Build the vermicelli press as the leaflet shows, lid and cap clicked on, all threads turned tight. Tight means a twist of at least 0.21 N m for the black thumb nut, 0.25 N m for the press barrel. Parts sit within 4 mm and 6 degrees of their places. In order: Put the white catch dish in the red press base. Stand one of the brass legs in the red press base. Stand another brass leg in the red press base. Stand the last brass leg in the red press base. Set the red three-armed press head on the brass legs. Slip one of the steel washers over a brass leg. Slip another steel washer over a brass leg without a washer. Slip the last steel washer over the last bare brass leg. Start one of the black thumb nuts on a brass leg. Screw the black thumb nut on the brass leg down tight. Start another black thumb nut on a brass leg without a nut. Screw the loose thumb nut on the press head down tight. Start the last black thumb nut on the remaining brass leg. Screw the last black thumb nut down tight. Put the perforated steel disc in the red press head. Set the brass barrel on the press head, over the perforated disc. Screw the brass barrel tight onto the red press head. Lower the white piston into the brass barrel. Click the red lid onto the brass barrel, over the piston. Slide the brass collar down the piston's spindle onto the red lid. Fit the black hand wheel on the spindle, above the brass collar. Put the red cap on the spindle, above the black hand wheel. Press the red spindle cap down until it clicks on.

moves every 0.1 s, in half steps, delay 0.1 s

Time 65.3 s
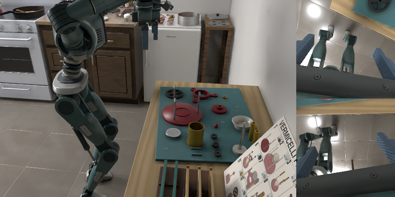C530 R495591514500600500506500400110e429559487 L506613610500600499506499400110e483571681

hold
B499499501
B498496505
B496492511
B493487516
B491483521
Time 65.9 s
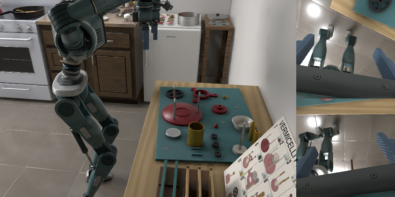C530 R496591514500600500507500400110e430559486 L506613610500600499507499400110e481571681

B489479526
B488476530
B486473534
B485470538
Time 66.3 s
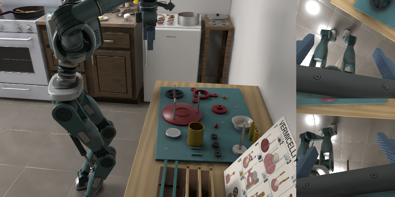C530 R499591512499600500515500401110e435559479 L501613609500600499515499401110e471571677

B484467542
B483465544
B482463546
B481462547
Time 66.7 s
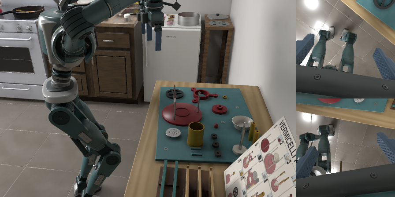C530 R504591510499600500527500404110e445559470 L495613606501600499527499404110e456571671

B481461548
B481461549
B481461550
B482462548
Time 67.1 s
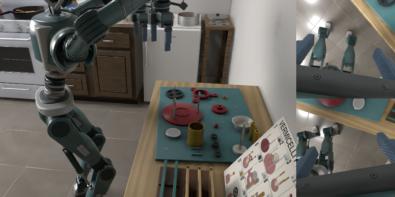C530 R511591508499600500541500409110e458559460 L487613602501600499541499409110e440571660

B482463546
B483464544
B483467542
B484469539
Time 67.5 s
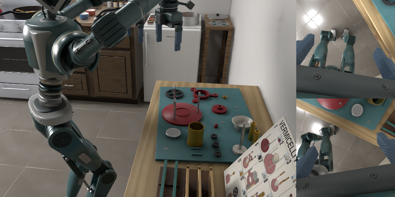C530 R517591508499600500553500415110e472559452 L481613597501600499553499415110e426571648

B486472535
B488475531
B489479527
B491482523
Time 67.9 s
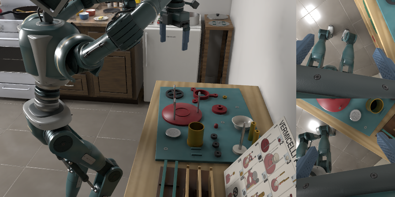C530 R523591508499600500562500422110e484559448 L477613593501600500562499422110e416571637

B493487517
B495491512
B497495507
B500496502
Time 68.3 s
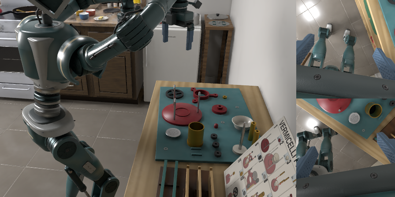C530 R525591508499600500566500425110e490559446 L475613591501600500566499425110e412571632

B506492500
B513485500
B518478500
B520475500
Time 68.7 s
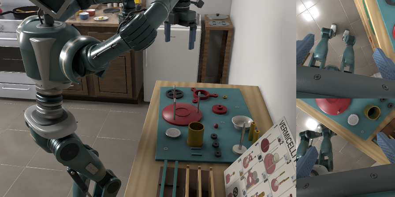C530 R529591508500600500567500425110e494559445 L478613590501600500567499426110e415571631

B518477500
B512484500
B505493500
hold
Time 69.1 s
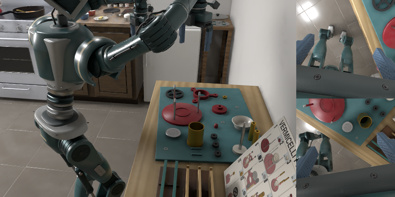C530 R542592506499600500567501425110e506559443 L491613588500600500567499426110e427571629

hold
hold
hold
hold
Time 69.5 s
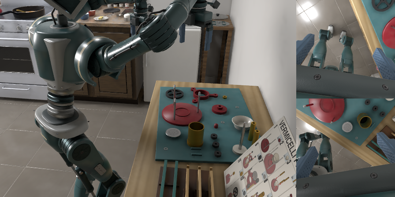C530 R541591506499600500567500425110e506559443 L490613588501600500567499426110e427571629

hold
hold
R502500499
R503502494502504499500
R507502487503508501500
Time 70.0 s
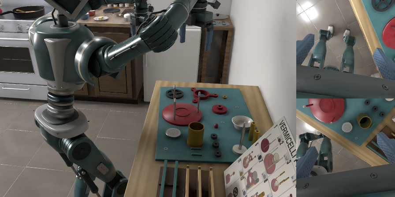C530 R542591505500600500566500425110e506559443 L491613588501600500567499426110e427571629

R511502483504510503500e493508488
R516504475505514502500e492508484
R518506470507518501500e491514480
R521510466508520502500e492520477
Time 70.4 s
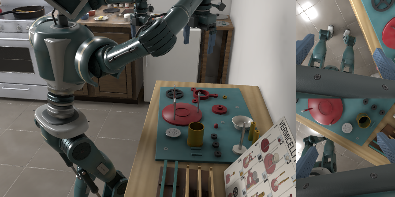C530 R544592501499600504559504419110e505561441 L491613588501600500567499426110e427571629

R525514462509522504500e494526476
R526518459509526504500e493530474
R525524457510528506500e492534472
R527530456513528507500e495538473
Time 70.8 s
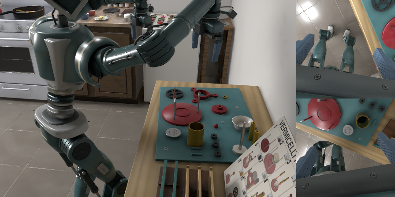C530 R550595493497599511543512411110e504566435 L491613588501600500567499426110e427571629

R528536458511528508500e496542475
R528542463512528510500e500546479
R526546468511526512500e503546485
R525552475511526512500e508550489
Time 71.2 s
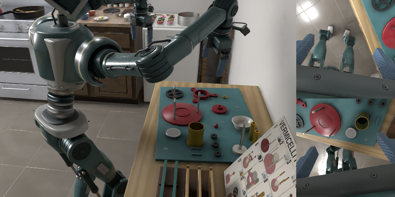C530 R556604484494597522523523405110e503576430 L491613588501600500567499426110e427571629

R525558482509526513500e512554493
R525560491508522516500e512552498
R523562501507520517500e519548506
R524562512506518515500e524546512
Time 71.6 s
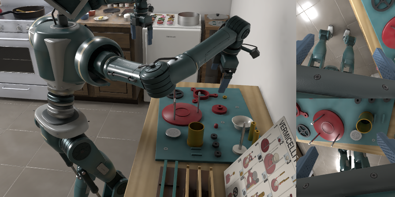C530 R561616481488594531503531405110e506587428 L491613588501600500567499426110e427571629

R523558522503516514500e529544516
R522556529500514513500e531538524
R522550536497512511500e531534529
R522544541494510510500e533524532 Le499500498
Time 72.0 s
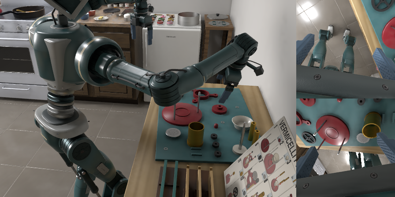C530 R566628486481592534488532406110e511596432 L491613588501600500567499426110e427571629

R521534543493508508500e533514537
R525528550491508505500e536506542
R525522548488508502500e534498543 Le500496500
R522514538487508500500e528492540 Le499500498
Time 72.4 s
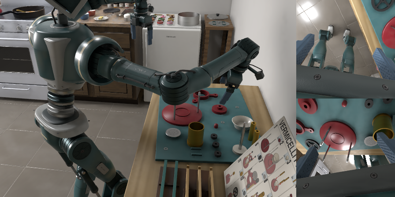C530 R571635496479593530481526405110e519600440 L491613588501600500567499425110e427570629

R523502535486506496500e525486539 Le501502497
R524496532484506495500e522480538 Le498502501
R524490528484508495500e521474539
R525486521485508492500e514472531
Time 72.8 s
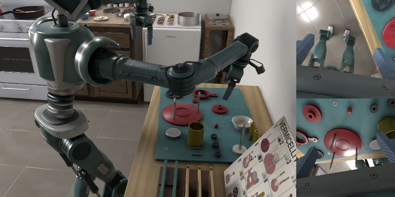C530 R576636504482596520476515404110e525597449 L491613588501600500567499426110e427570628

R525482514485508490500e512474527
R524478510485508490500e509470525
R522476507485508490500e504470520
R520474503488506490500e502474517
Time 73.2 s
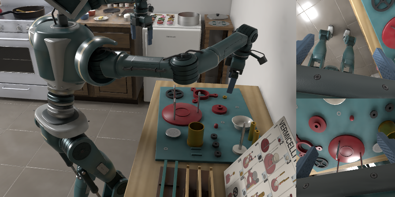C530 R581632507490599510471507404110e528591455 L491613588501600500567499426110e427570628

R518476500490506490500e503476514
R517478498491506491500e499476512
R512482498492506493500e502480512
R511484499494506494500e499484507
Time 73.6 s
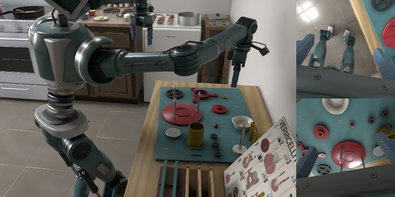C530 R585626507497600503467501406110e528585459 L491613588501600500567499426110e427570628

R508488498497504495500
R504494498
hold
hold
R512528501498500501500
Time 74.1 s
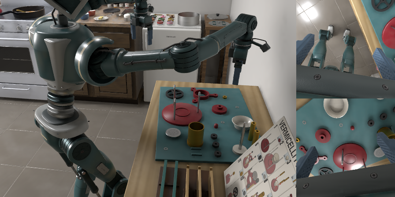C530 R586624506500600501465501406110e528583460 L491613588501600500567499426110e427570628

R523560501
R531586499
R535598497
R536604499499500498500
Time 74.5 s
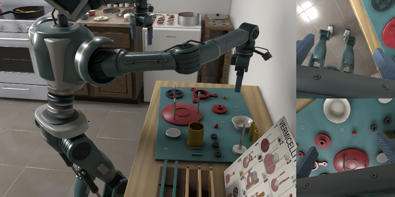C530 R591636506499600500465500406110e530586463 L491613588501600500567499426110e427570628

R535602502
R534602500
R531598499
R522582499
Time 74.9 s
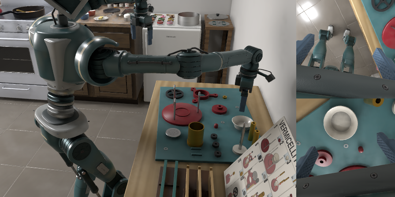C530 R598658506500600499465499406110e533594470 L491613588501600500567499426110e427570628

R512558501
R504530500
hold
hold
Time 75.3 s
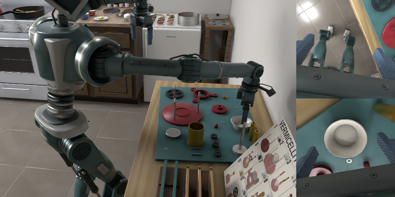C530 R601672506500600499465499406110e534601476 L491613588501600500567499426110e427570628

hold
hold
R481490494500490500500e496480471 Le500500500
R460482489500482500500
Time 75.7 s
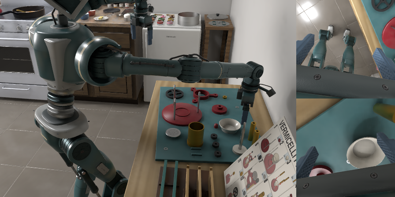C530 R601672506500600500465500407110e534601476 L491613588501600500567499426110e427570628

R442482485500476500500
R438490485500474500500
R455510488500480500500
R479524495
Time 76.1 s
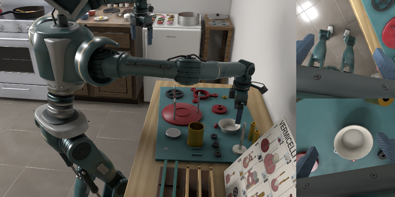C530 R590668503501600500481500402110e530596461 L491613588501600500567499425110e427570628

R493520499499496503500
hold
hold
R500500500
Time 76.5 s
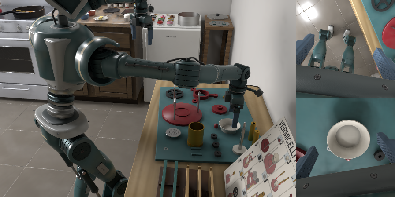C530 R587672503500600499485499401110e530597459 L491613588501600500567499426110e427570628

hold
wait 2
R491520496
R484540495
R488544495
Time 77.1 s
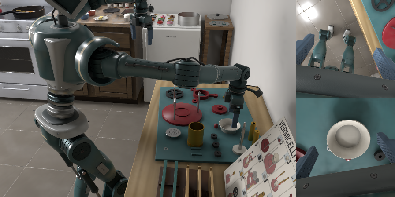C530 R587673503500600499485499401110e529598458 L491613588501600500567499426110e427570628

R496536497
R500522500
hold
hold
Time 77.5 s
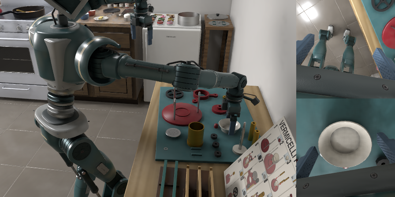C530 R585681502500600499485499401110e529600459 L491613588501600500567499426110e427570628

R500498500500502500496
hold
R500500500500500500496
R500500500500500500496
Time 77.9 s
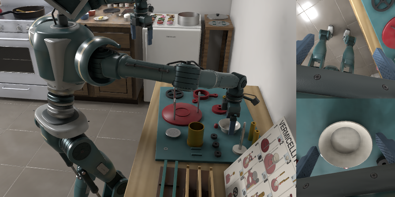C530 R585681502500600499484499401106e529600459 L491613588501600500567499426110e427570628

R500500500500500500496
R500500500500500500496
R500500500500500500496
R500500500500500500496
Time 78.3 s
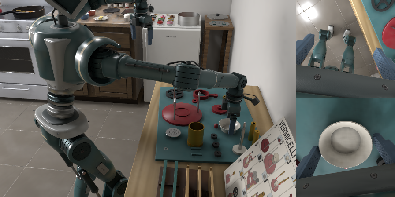C530 R585681502500600499485499401098e529600459 L491613588501600500567499426110e427570628

R499500498500500500496
R500500500500500500496
R500500500500500500496
R500500500500500500496
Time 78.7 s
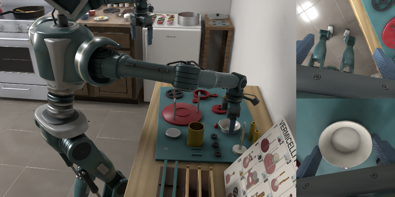C530 R585681502500600499485499401090e529600459 L491613588501600500567499426110e427570628

hold
R500500500500500500496
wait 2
R496472502
R493444504500498500500
R482422512
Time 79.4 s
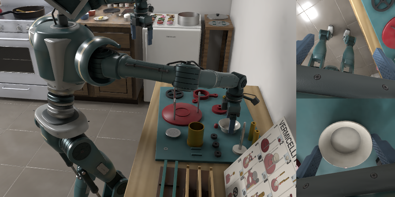C530 R585679502500600499485499401090e529599458 L491613588501600500567499426110e427570628

R469414519500498500500
R456414528
R445424534501498502500
R435432539501496502500e489480483
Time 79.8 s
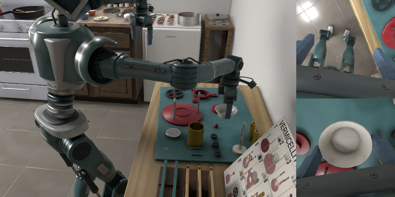C530 R579661506500600500486500401090e526595452 L491613588501600500567499426110e427570628

R430440542
R426446544500498500500
R424450545500496500500
R423454548
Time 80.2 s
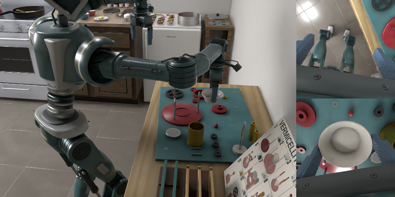C530 R563648514501600500488500401090e525592450 L491613588501600500567499426110e427570628

R422460549499498503500
R420468549499498503500
R422478549501496502500e509478525
R433500540
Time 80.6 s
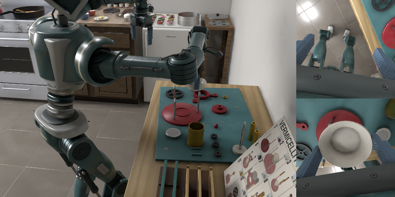C530 R546639524500600499490499400090e526589452 L491613588501600500567499426110e427570628

R448522530
R473538517500500500500
R490542507
R498528501
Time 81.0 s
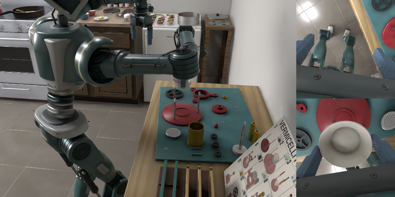C530 R535642531500600499491499400090e527587456 L491613588501600500567499426110e427570628

hold
hold
hold
hold
R506524503
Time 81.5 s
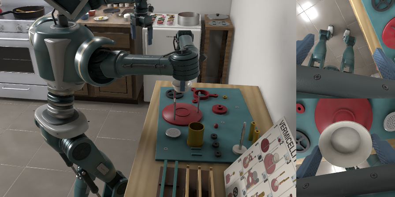C530 R535646531500600499491499400090e528589456 L491613588501600500567499425110e427570628

R513550507
R512568505
R505578502
R502580499499500498500
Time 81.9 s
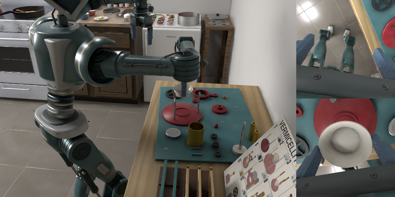C530 R536655532500600499491499400090e529591458 L491613588501600500567499426110e427570628

R500578500e507512512
R500566500
R500550500
R499536498
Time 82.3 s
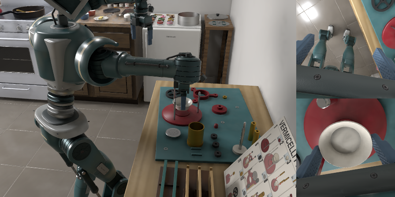C530 R536672532500600499491499400090e530595461 L491613588501600500567499426110e427570628

R500524500
R500512500
R500504500
hold
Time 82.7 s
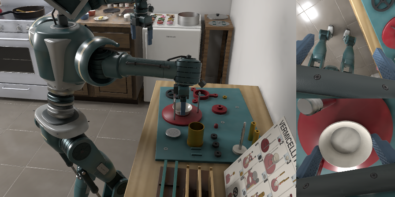C530 R536677532500600499491499400090e531596462 L490613588501600500567499426110e427570628

hold
R500502500498500501512
hold
hold
hold
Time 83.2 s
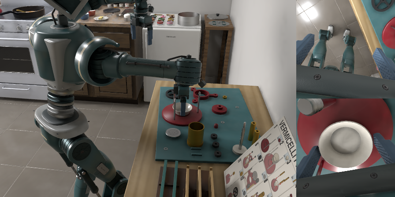C530 R536678532500600499491499400102e531596462 L491613588501600500567499426110e427570628

hold
hold
R500470500
R500440500
R498418501
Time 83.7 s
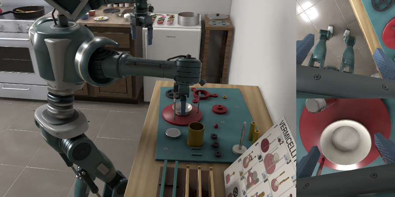C530 R537673532500600499491499400102e531596462 L491613588501600500567499426110e427570628

R500414500
R502416499501500502500
R506428494501502502496
R531448477500508500500
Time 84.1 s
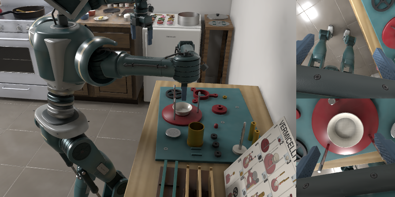C530 R537655532500600499491499400102e529592458 L491613588501600500567499426110e427570628

R558468456499516498496e485496467
R579484440500524496496e482502462
R587494433500528496496e484504470
R589500432498528496496
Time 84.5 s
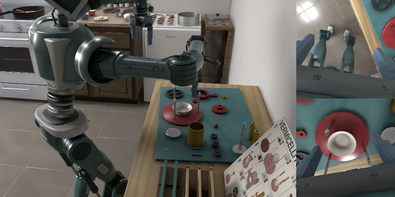C530 R550649522502600499478500403093e526591452 L491613588501600500567499425110e427570628

R591502433497528495496
R590504431497528495496
R590506431498528496496
R589508432498528496496
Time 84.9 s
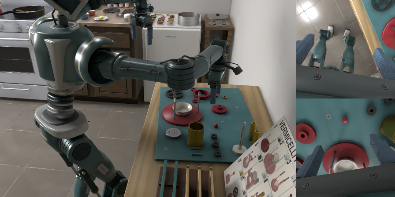C530 R570650507504600497457499410085e524593448 L491613588501600500567499426110e427570628

R588510435497528495496
R588514435497528495496
R588516435497528495496
R582522441497524495496e518494538
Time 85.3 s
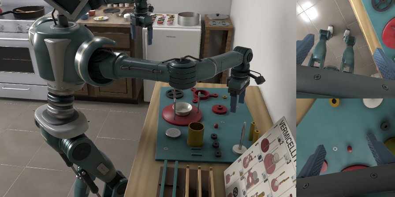C530 R590652492505600494439499421077e525593451 L491613588501600500567499426110e427570628

R569530450497520495496e519502540
R547536468498512496496e516510534
R520540487499504498496
R508526498499500498496
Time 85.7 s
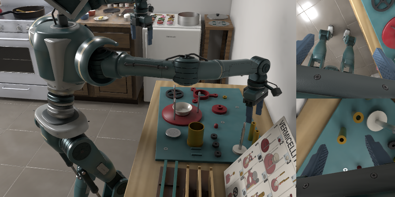C530 R602659483506600492430499429069e529594458 L491613588501600500567499425110e427570628

R503510501499500498496
R501500502500500500496
R498500501500500500496
R498500501500500500496
